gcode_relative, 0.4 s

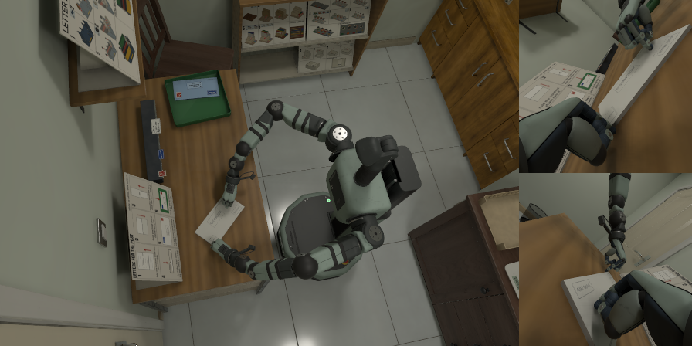R 558 -77 837, 16 32 -93, 38 85 36, 0, tips 18 37 67, 15 35 102, 5 36 62, -8 33 55. L 637 91 830, 20 -22 -96, -62 73 -30, 0, tips 18 -37 68, 15 -39 104, 5 -37 62, -8 -33 56. Base. Camera 649 456 2589, -13 -35 -93, -98 19 7

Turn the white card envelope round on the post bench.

T1 G91 G1 X-11.2 Y24.6 Z0.1
T1 M100 (index) 0.4 -1.9 -1.1
T2 G91 G1 X37.7 Y-15.1 Z-0.6
T2 M100 (index) 0.0 -2.3 -0.1
